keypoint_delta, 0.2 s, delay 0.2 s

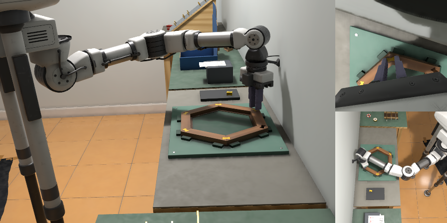R 260 457 1137, 0 100 -1, 46 0 -89, 19. Camera 1327, -3 38 93, 100 7 0

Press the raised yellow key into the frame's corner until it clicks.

R500502500509500483491500517
